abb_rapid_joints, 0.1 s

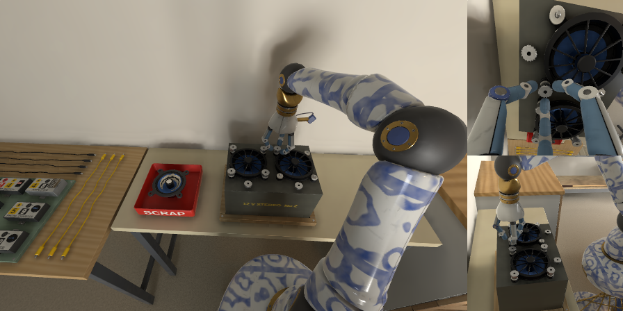R joints 34 31 54 88 -25 74 -136, 536 25 217, 0 0 -100, -93 37 0, 29, tips 0 -23 146, 20 11 146, -20 11 146. Torso joints 486. Base. Camera 20 155 711, 69 4 -73, 5 -100 0
MoveAbsJ [34.3,30.8,53.6,87.9,-25.3,74.1,-136.1], vmax, fine, tool0;
g_MoveTo 29.3;
Set_thumb [0.0,-22.8,146.1];
Set_index [19.6,11.1,146.2];
Set_middle [-19.7,11.1,146.2];
Set_torso [485.8];
Set_base [0.0,0.0,0.0];

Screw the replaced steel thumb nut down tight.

MoveAbsJ [34.3,30.8,53.7,87.9,-25.3,74.1,-136.6], vmax, fine, tool0;
g_MoveTo 28.7;
Set_thumb [0.0,-21.8,146.1];
Set_index [18.7,10.6,146.2];
Set_middle [-18.7,10.7,146.1];
Set_base [-0.1,0.0,0.0];
